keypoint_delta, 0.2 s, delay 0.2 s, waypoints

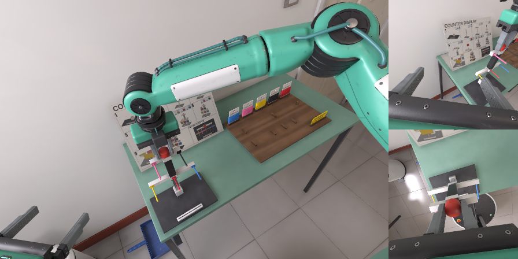R -136 459 340, 0 100 0, 92 0 39, 29. L -342 415 154, 8 40 91, 99 9 -13, 110. Base. Camera 1515, -8 74 67, 99 11 0

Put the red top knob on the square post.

R496501500529500529473500471 L500500500500500500500500500 B499500500
